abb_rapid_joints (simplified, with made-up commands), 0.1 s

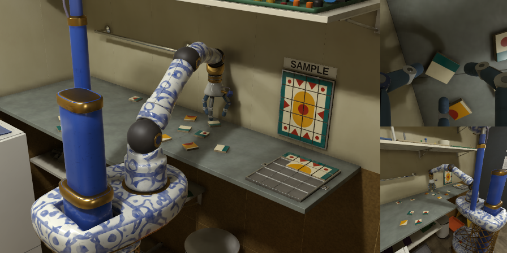R joints -18 51 9 58 -7 72 -123, 613 230 51, -1 -1 -100, -86 52 0, 68, tips 0 -42 146, 36 21 146, -36 21 147. Torso joints 513. Base. Camera -816 -1154 838, 63 67 -39, 73 -68 1
MoveAbsJ [-18.4,51.1,8.7,58.0,-7.3,72.0,-122.5], v10, fine, tool0;
g_MoveTo 68.1;
Set_thumb [0.0,-41.9,146.2];
Set_index [36.4,21.2,146.4];
Set_middle [-36.4,21.2,146.7];
Set_torso [512.8];
Set_base [0.0,0.0,0.0];

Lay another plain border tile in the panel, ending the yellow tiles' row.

MoveAbsJ [-18.4,51.1,8.8,58.1,-7.2,71.8,-122.4], v10, fine, tool0;
g_MoveTo 68.4;
Set_thumb [0.0,-42.2,146.2];
Set_index [36.7,21.3,146.4];
Set_middle [-36.8,21.5,146.5];
Set_base [0.0,0.1,0.0];
